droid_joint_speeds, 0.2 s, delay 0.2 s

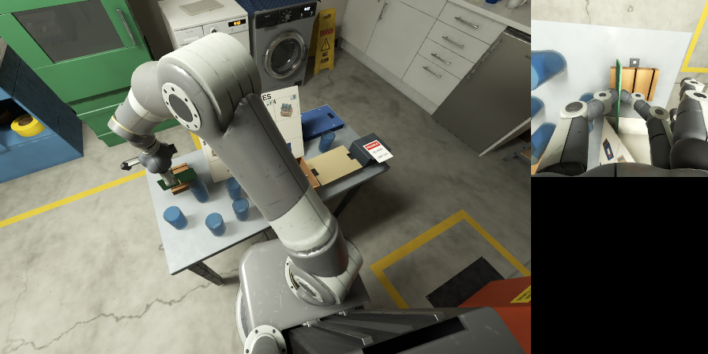R joints -36 33 7 97 -22 54 20, 509 380 105, 7 2 -100, 97 22 7, 0, tips 0 -13 175, 30 107 171, 0 8 177, -30 106 170. Torso joints 717. Base. Camera 7 140 772, 52 -13 -84, -24 -97 0

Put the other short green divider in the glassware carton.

[-0.11, -0.70, -0.15, 0.52, 0.08, -0.40, 0.70, 1.00, 0.000, 0.000, 0.000, 0.000, 0.000, 0.000, 0.000, 0.000, 0.000, 0.000, -0.020, 0.010, 0.000, 0.000, 0.000, 0.00]
